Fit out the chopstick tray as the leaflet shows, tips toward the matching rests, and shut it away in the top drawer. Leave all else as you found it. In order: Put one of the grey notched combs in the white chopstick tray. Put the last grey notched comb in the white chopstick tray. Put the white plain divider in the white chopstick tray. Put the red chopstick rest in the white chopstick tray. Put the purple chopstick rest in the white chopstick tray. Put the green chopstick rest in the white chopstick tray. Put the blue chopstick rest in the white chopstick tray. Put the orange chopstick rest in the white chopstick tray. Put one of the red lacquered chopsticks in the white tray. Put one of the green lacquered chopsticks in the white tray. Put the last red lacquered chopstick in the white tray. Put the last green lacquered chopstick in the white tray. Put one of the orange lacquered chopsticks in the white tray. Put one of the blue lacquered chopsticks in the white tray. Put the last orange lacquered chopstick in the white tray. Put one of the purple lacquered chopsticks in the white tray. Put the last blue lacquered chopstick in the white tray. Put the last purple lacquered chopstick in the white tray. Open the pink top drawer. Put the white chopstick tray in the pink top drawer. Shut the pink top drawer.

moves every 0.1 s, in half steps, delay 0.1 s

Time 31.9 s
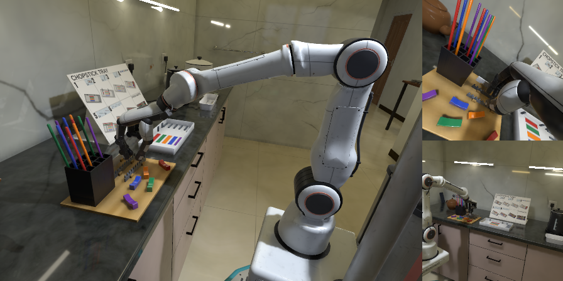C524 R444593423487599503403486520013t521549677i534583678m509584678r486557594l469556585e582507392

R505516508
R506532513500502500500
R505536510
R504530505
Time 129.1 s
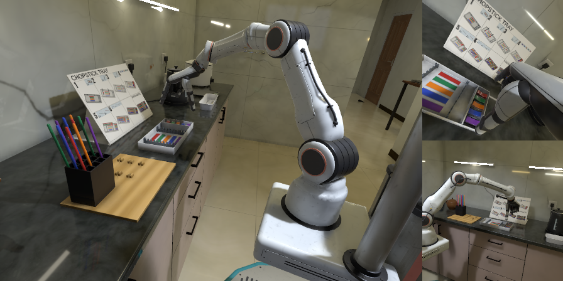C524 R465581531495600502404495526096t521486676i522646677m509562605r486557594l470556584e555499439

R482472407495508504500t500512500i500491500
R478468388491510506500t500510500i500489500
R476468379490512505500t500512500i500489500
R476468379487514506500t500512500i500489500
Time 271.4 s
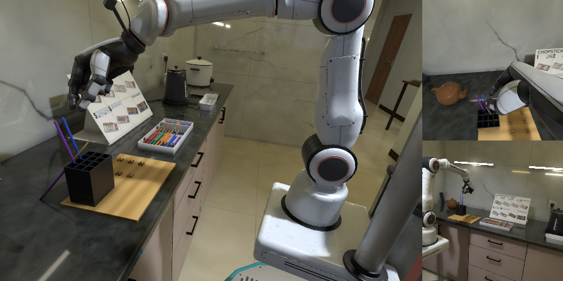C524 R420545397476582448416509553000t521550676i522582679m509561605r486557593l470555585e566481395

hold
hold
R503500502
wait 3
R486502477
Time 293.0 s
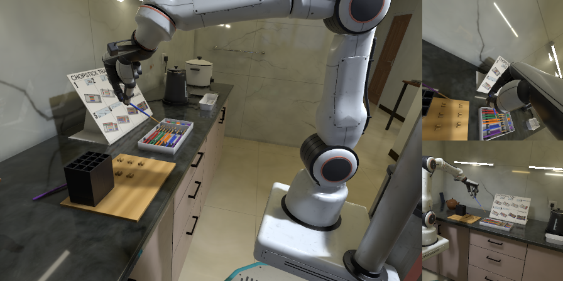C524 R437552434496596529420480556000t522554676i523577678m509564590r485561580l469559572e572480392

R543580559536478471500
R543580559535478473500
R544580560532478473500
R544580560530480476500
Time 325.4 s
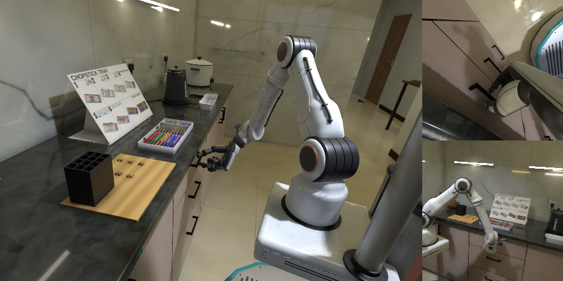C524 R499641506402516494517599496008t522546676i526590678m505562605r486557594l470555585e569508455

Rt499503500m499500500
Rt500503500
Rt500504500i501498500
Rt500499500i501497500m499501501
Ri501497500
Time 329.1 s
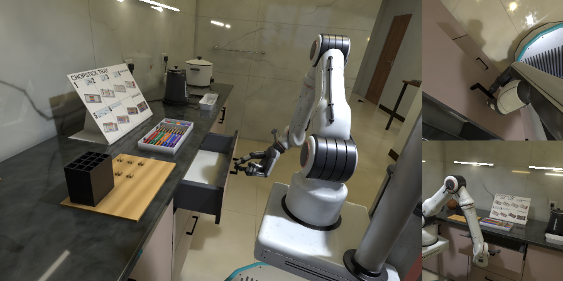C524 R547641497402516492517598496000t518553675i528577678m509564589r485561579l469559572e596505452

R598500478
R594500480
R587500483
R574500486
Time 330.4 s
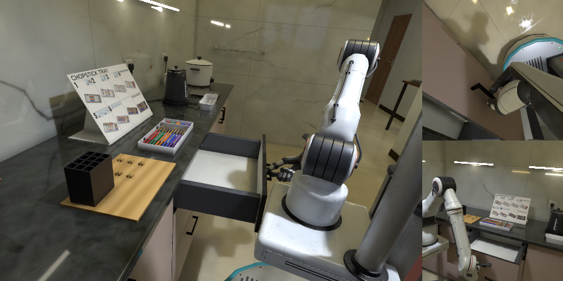C524 R582641490402516492517598496000t517553675i525578678m509564590r485561579l469559572e615507448

Rt503404478i500596474m496608554r495578575l496536573
Rt504426472i503570470m499604522r494615545l487603553
Rt498462476i505532480m500570493r499596506l482617506
Rt499487488i505511491r502546488l491581470
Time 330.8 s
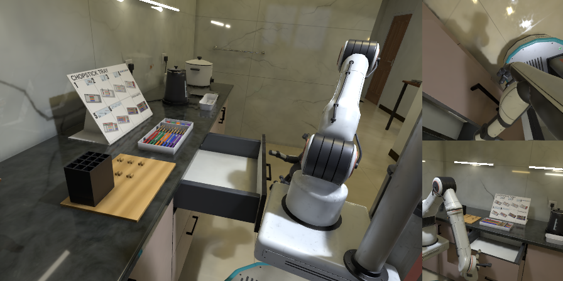C524 R582641490402516492517599496137t522460661i525674656m505658659r480630660l464596649e615507448

Rm500510496r503517492l498530475
R504496498t501498498r501512493l501510488
R523486494
R544470491m500501499l500502497
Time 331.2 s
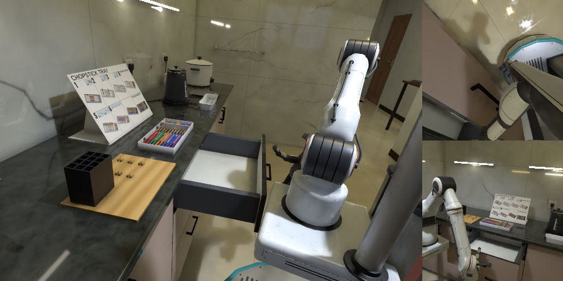C524 R582641490402517492517598496137t521448650i530684647m506684649r483682646l456678618e615507447

R546444492507492500500
R532422495514484500500
R514404500519476500500
R501394503523468501500
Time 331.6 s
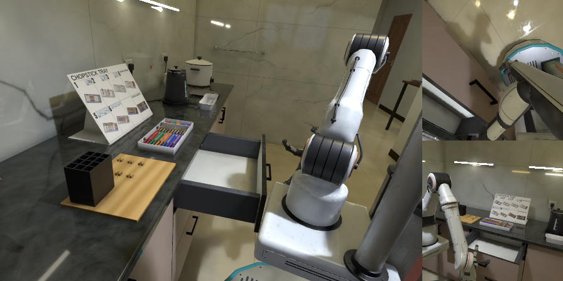C524 R591630489402518488518598502137t521447649i530685647m506685648r482686643l456678617e615501440

R491392506529462500500
R484390506533458500500t500503501i500497503m500497503r500497503l501496505
R465394510534456503500t500509506i500492509m500492509r500491509l502495507
R444404513534456503500t500510511i500489512m500489512r500488512l502494507
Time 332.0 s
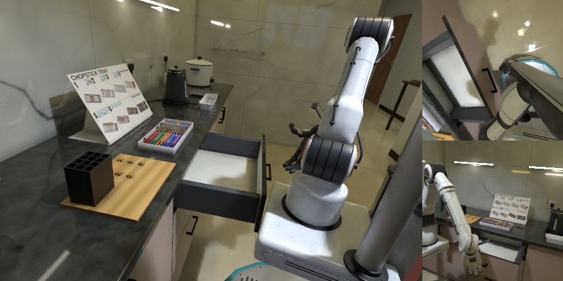C524 R591610489407523471517596523137t521447649i530685647m506685648r482686643l456678618e606491430

R421424515537454502500t500503504i500499501m500499500r500494506l501498502
R404442519539452502500t500507504i500496501m500498500r500496504l501497503
R391460520539450502500t500502502i500497503m500497503
R387474519539452502500t500506503i500496503m500498502
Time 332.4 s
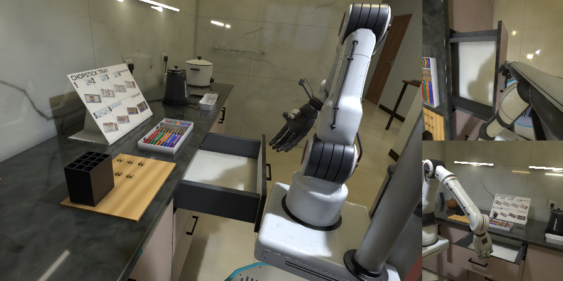C524 R576591491423537447502583555137t521456657i530677655m506678655r482676653l458671626e595486422

R385482518542454501500t500509504i500494503m500497501
R386482517542452501500t500498500i500499501m500498502l500501500
R388484515543452500500t500499500i500501500m500500501
R389484513543454500500t500502501i500499501m500499501
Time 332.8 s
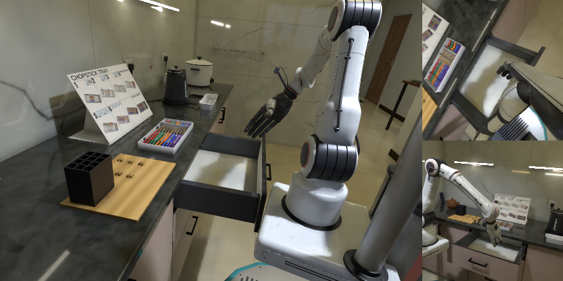C524 R553587495446555436476563574137t521464662i530671659m506674658r482674655l459670627e587484420

R384482513542454501500t500512506i500493503m500497501
R387484512542454501500t500498499i500501499m500501500
R387488512542454501500t500497499i500501499m500500501
R385490511542454501500t500500501i500500501m500499500l500501499
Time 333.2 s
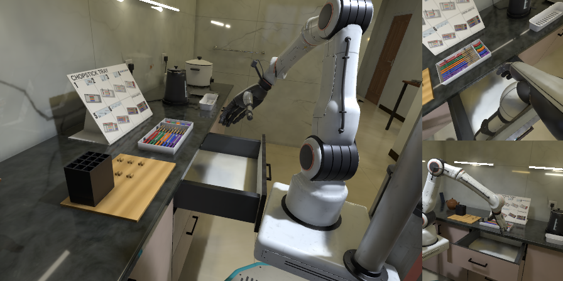C524 R530585498470575441449540576137t521468665i529668661m506672660r482674655l459669628e580484419

R386496509542454501500t500505503i500497502
R386500507542454501500t500503502i500498501
R389504506539458502500t500491495i500504498m500501500
R390508507537460502500m500502501
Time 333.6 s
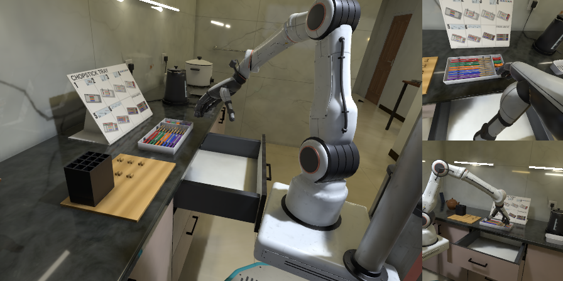C524 R506585502490591459423519561137t521468665i529668661m506672660r482674655l459670627e573485420

R390512507537460502500
R390516507535464501500t500498499i500501500
R392518508532466502500
R400520506528470504500
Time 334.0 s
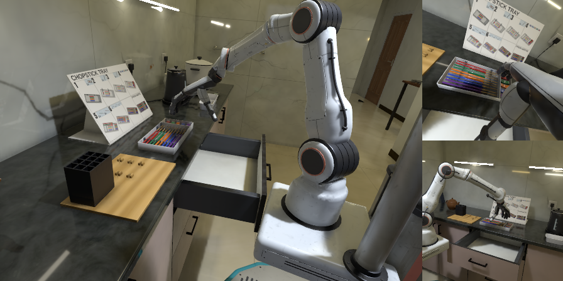C524 R483588505500598483408506538137t521459660i530673659m506674661r482674655l459670627e564488424

R414520504522476503500
R436514503517482504500
R466506501
hold
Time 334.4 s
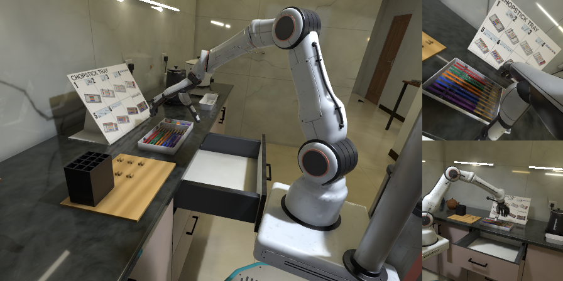C524 R465592508502600499402502520137t521459661i530673659m506674661r482674655l459670627e556493429

hold
R501498498502500501500
hold
hold
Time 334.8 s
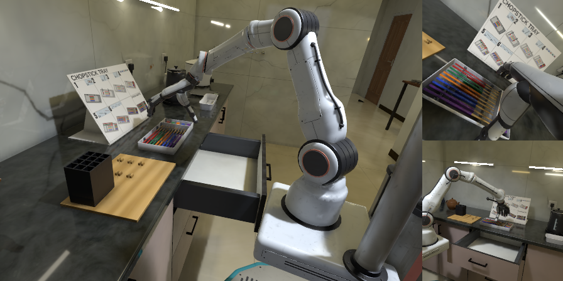C524 R463592508500600500402500519137t521459661i530673660m506674661r482674655l459670627e555493429

R501520498
R503540499
R503546499
R503536499
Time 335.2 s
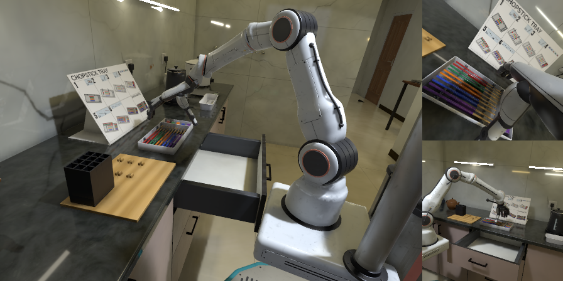C524 R463597508500600500402500519137t521459661i530673660m506674661r482674655l459670627e554494430

R501532498
R501528498
R501516498
hold
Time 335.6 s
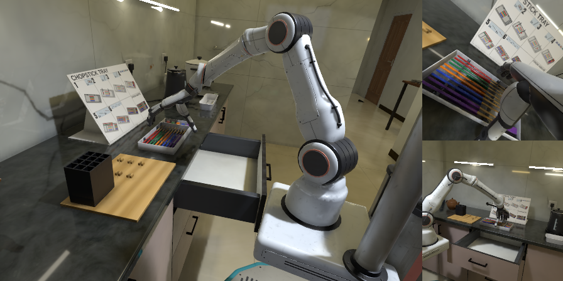C524 R463605508500600500402500519137t521459661i530673660m506674661r482674655l459670627e553495432

hold
Rt500503502i500497503m500496503r500498502l501497503
Rt500510505i500491507m500491507r500492507l501491508
Rt500513507i500487510m500487510r500489510l501488511
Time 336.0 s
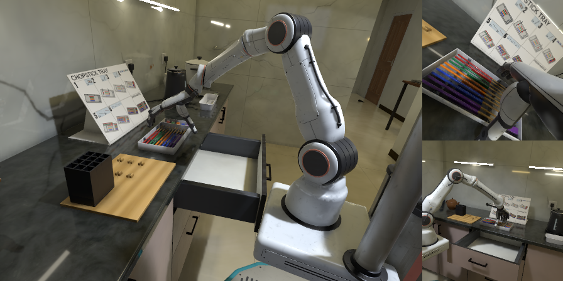C524 R463605508500600500402500519137t521459661i530672660m506673662r482674655l459670628e553496432

Ri500487509m500488509r500488509l500489509
Rt500506503i500488508m500488508r500488509l500490508
Rt500503502i500489507m500488507r500487508l500489508
Rt500503502i500501499m500499500r500488506l501489507
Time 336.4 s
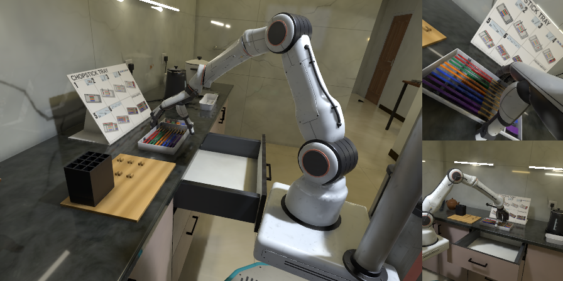C524 R463605508500600500402500519137t521473668i529659671m506658673r482660667l460655640e553496432

Rt500507504m500502498r500486503l501490506
Rt500509505r500500499l501492505
Rt500511506r500501500
Rt500505502i500498501m500498501r500504499l499508495
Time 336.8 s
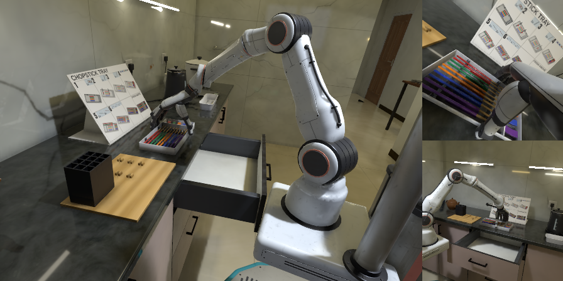C524 R463605508500600501402500519137t521479672i530659670m506657673r482649672l461642648e553495432

Rt500513502i500492503m500495501r500499500
Rt501524504i500487505m500492502r500497501
Rt501527505i500487504m500493501l500502499
Rt500524505r500496501
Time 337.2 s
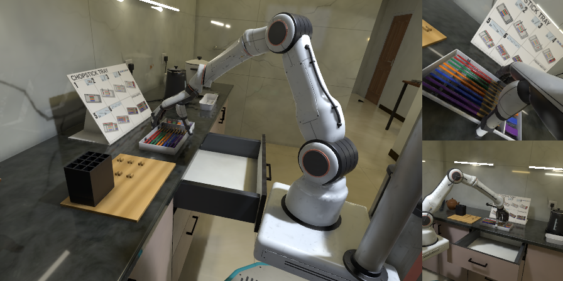C524 R464605508501600500402501519137t521481672i530655672m506654674r482653671l460649644e553495432

Rm500493501r500494502
Rt499521503
hold
Rt498521503r501495501
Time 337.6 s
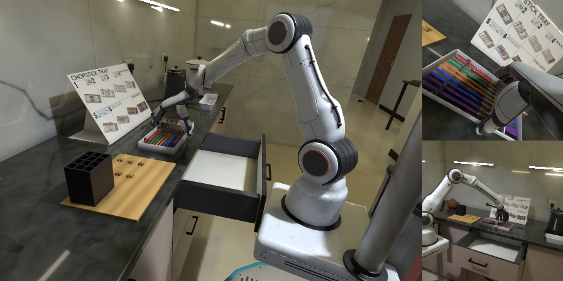C524 R463605508500600501402500519137t522485674i529654672m506654674r482653671l460650644e553495432

hold
R501494498
R501488498
R501480498
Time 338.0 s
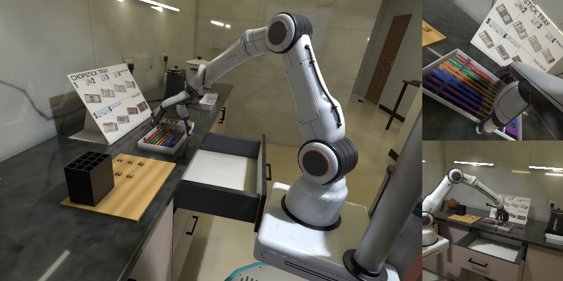C524 R463605508500600500402500519137t522486674i530655672m506654674r482654671l460650644e553495432

R501474498
R501480498t496519503i500487504m501491502r501493502
R501488498
hold
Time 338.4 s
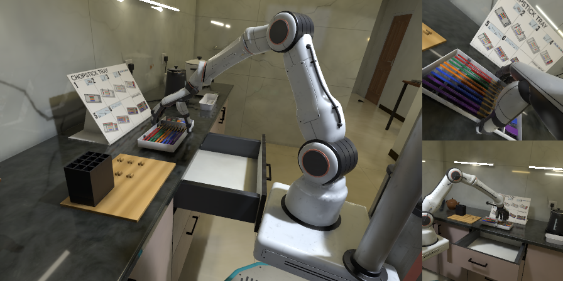C524 R463602508500600500402500519137t522486674i530655672m506654674r482654671l460650644e553495431

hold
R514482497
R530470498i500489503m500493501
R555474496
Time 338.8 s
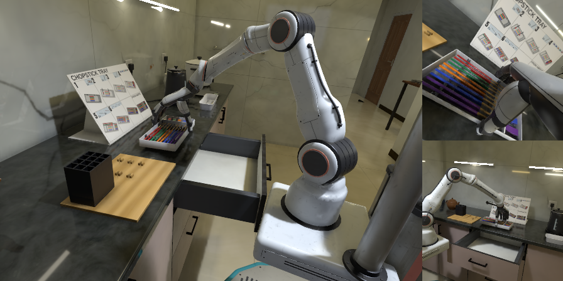C524 R465600508500600500402500519137t521485674i530654673m506654675r483653671l460650644e554494431

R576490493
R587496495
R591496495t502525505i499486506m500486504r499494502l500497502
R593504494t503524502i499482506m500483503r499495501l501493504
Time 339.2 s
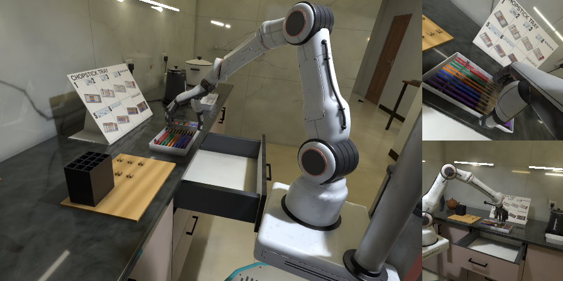C524 R481597507499600501402499519120t519504677i530643676m506647676r483647673l460650644e562489426

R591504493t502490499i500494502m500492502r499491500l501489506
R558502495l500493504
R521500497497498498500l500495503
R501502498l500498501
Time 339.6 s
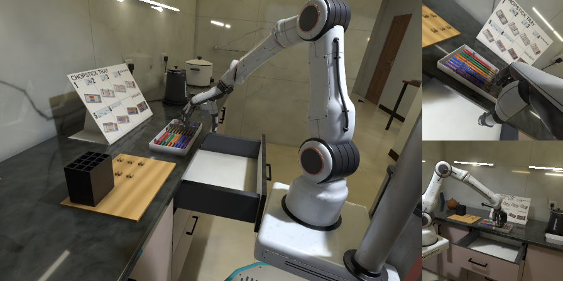C524 R496598506499600501402498520111t521503678i529634679m506636678r482638673l460640650e569486421

hold
hold
R487486498500500500500t500497500i500503500m500503500r500502500l500502499
R471478497t500491499i500509499m500508499r500508500l500506497
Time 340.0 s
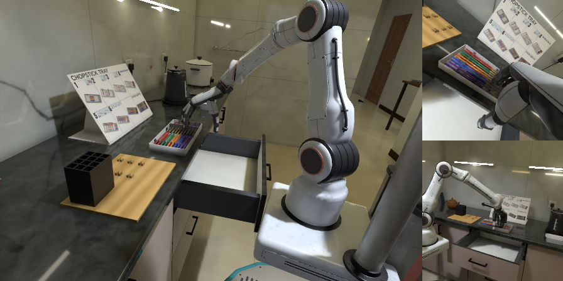C524 R496598506500600500402500519119t521497677i530636679m506637678r482638673l460638651e569486422

R456482495t500487498i500513498m500513499r500511499l500510495
R447490497t500484495i500515495m500516496r500516496l501508495
R445494497t500484492i500510494m500515493r501513494l500512492
R445496497t500483490i500510493m500515491r500515491l499518487
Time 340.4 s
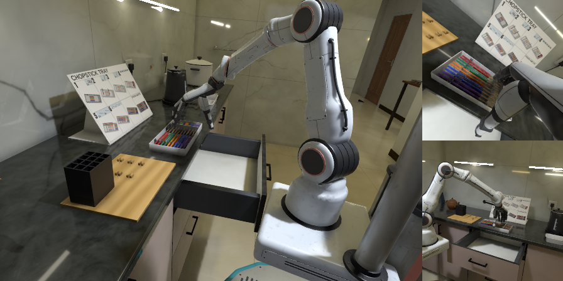C524 R487595506500600500402500519137t521482674i530651676m506650677r482650672l461646647e566487423

R448496495t502483490i500521486m500515489r500516489l498522483
R457494496t498487492i500517487r500511492
R475494498i500511491m500509493r500509493l499508492
Rt499497497r500505496
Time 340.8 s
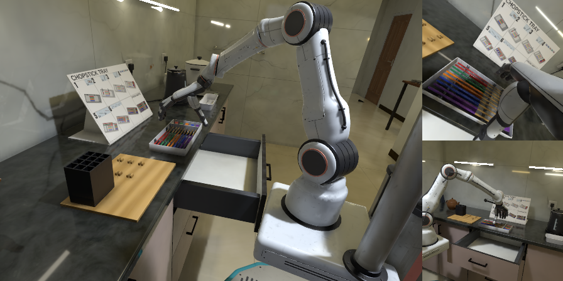C524 R476594505500600500402501518137t522462663i530670663m506669664r482669660l460667631e561489425

Ri500501499
Rl499503497
R503502499
R503516502
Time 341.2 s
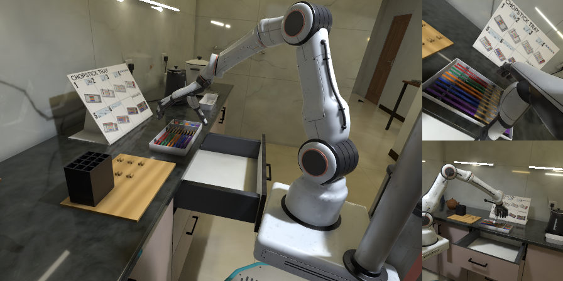C524 R475594505500600500402500519137t521459660i530673660m506674661r482674656l460667631e561489425

R503532507
R501536506
R502530501
R501526498
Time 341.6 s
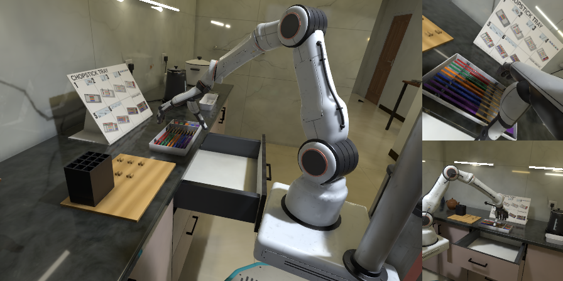C524 R475601506500600500402500519137t521459660i530673660m506674661r482674656l459668629e560491428

R503526499
R501514498
hold
R501498498
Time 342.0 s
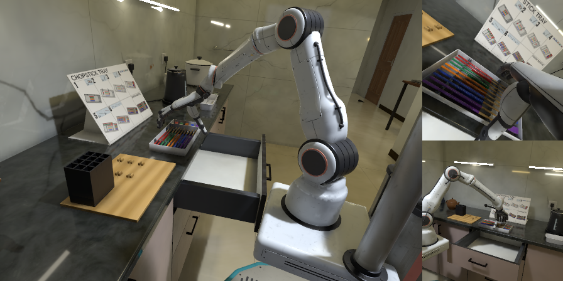C524 R475605507500600500402500519137t521459660i530673660m506674661r482674656l459668629e559492430

Rt500503502i500497503m500497503r500497503l501496504
Rt500510505i500492507m500491507r500491507l501490509
Rt500513507i500488510m500487510r500488510l501487511
Rt500511506i500487509m500487509r500488509l500487510
Rt500507504i500486508m500488508r500488508l500488508
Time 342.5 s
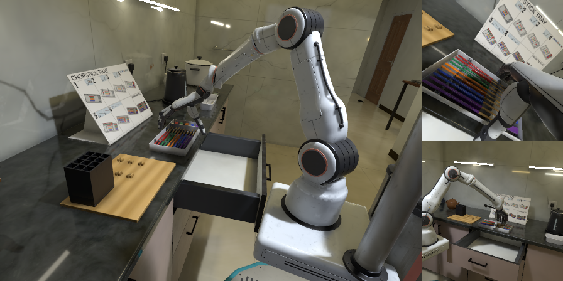C524 R475605507500600500402500519137t521467665i530666666m506665668r482666662l460659637e558492430

Ri500489507m500488507r500487507l500490506
Rt500503502i500501499m500501499r500487505l500491506
Rt500507504r500502499l500493504
Rt500508505
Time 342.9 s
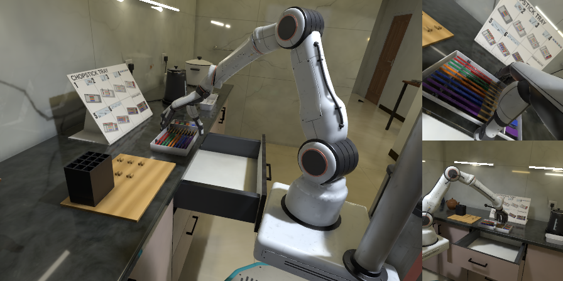C524 R474605507499600500402499518137t521475670i530656674m506654676r482652671l460645647e558492429

Rt500511505
Rt501511504l500499501
Rt501503500i500499500m500499500r500499500l500510494
Rt501510502i500494502m500497501r500498501l500511494
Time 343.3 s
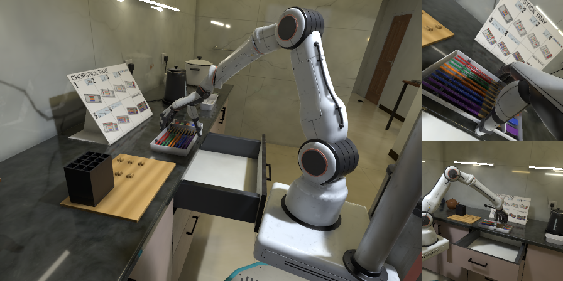C524 R475605507500600500402500519137t521483675i530660670m506660672r482657669l460641649e559492429

Rt500520504i500489504m500494501r500496501
Rt500529505i500487504m500492501r500496501
Rm500494501r500496501
hold
Rt500526504
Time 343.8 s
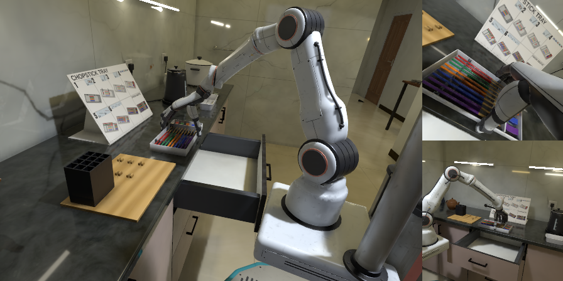C524 R475605507500600500402500519137t521487675i530656671m506656672r482656669l460651643e559492429

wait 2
R501494498
R501490498
R501484498
R501480498
hold
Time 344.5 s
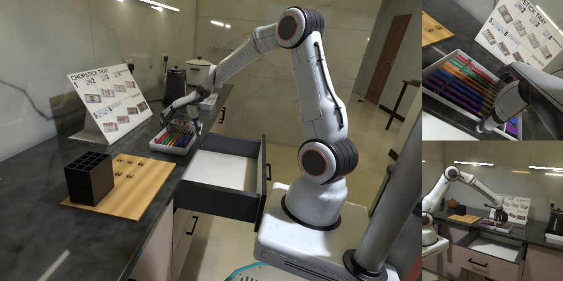C524 R475604506500600500402500519137t522488676i530657671m506657672r482656669l460651643e559492429

R501490498
hold
hold
R507494497
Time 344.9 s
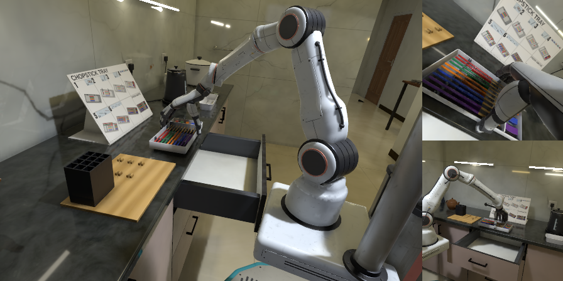C524 R475603507500600500402500519137t522488676i530657671m506657672r482656669l460651643e559491429

R515494495
R518494495
R517494497
R517496497
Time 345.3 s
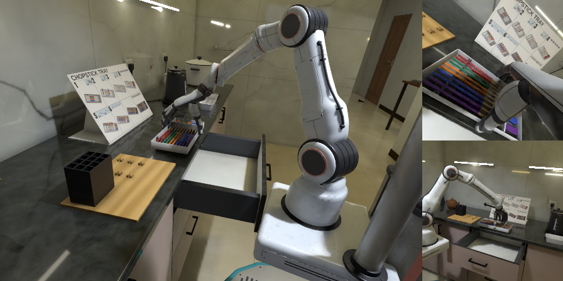C524 R477602506500600500402500519137t522488676i530657671m506657672r482656669l460651643e560491428

R518496495
R518494495
R518494495
R518496495t499524504m500493501r501495502
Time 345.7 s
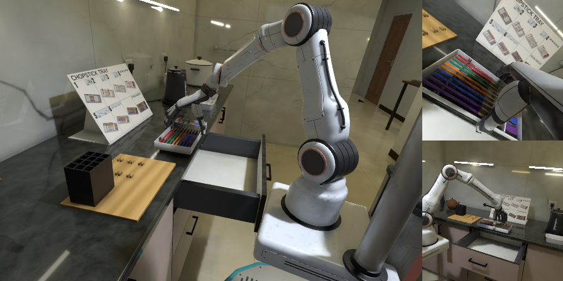C524 R480602505500600500402500519137t522488676i530657671m506657672r482656669l460651643e562490427

R517496497
R511494498
Rr500494502
hold
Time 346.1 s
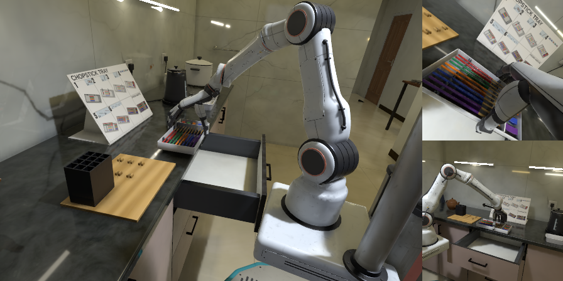C524 R483602505500600500402500519137t522488676i530657671m506657672r482656669l460651643e563489426

hold
R525494498
R552494498
R567492496
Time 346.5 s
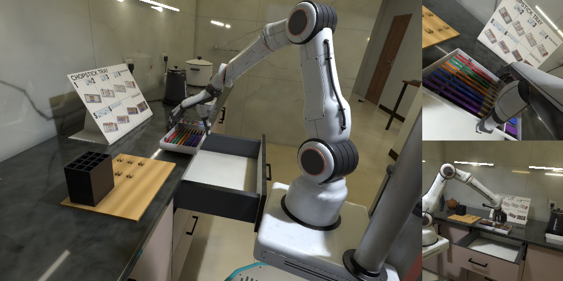C524 R487602505500600500402500519137t522488676i530657671m506657672r482656670l460651643e564488425

R572492497
R573492498
R573494498
R574494496
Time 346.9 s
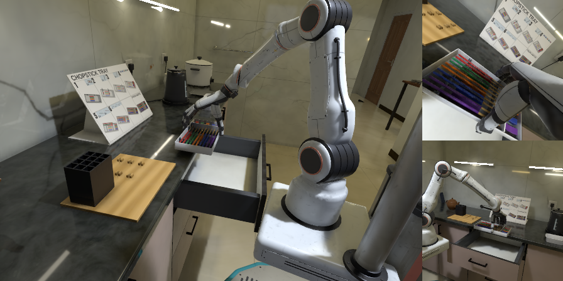C524 R502601505499600500402499519137t522488676i530657671m506657672r482656670l460651643e570486421

R574494496
R573494498
R573494498
R574494496
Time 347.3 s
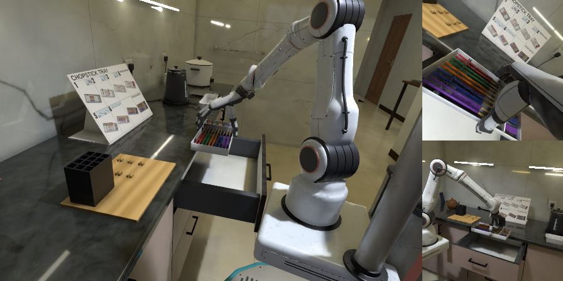C524 R518601504499600501402499519137t522488676i530657671m506657672r482656670l460651643e576484418

R572496497
R566510498
R554530497
R534550496
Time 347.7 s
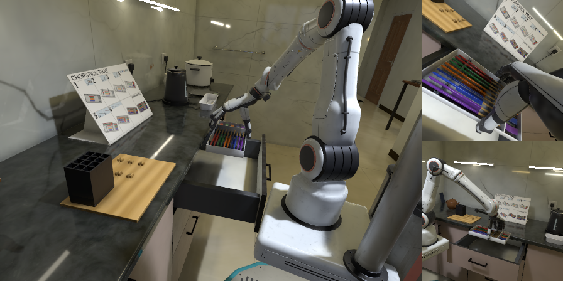C524 R533602504499600501402499519137t522488676i530657671m506657672r482656670l460651643e579483416

R511562498
R501568498
R498570499
R498568499
